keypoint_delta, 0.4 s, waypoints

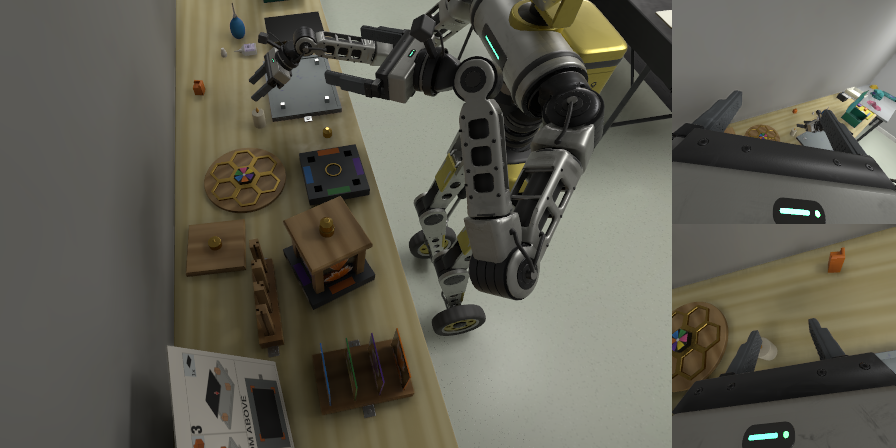R -247 873 1040, -75 64 -14, -19 0 98, 66. L 22 447 612, -86 15 49, 49 -6 87, 110. Base. Camera 972, -1 84 54, 100 1 0

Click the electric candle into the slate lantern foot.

R514502453 L500500500 B500500500
